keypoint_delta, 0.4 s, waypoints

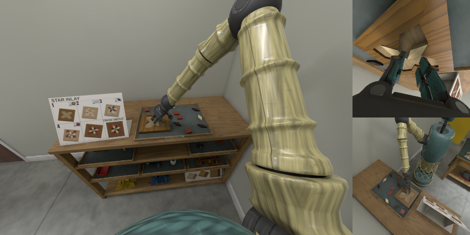R -147 545 668, -43 83 34, -63 -1 -78, 35. Camera 612, 0 62 78, 100 0 0

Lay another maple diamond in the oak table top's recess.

R618478531566513500528509532
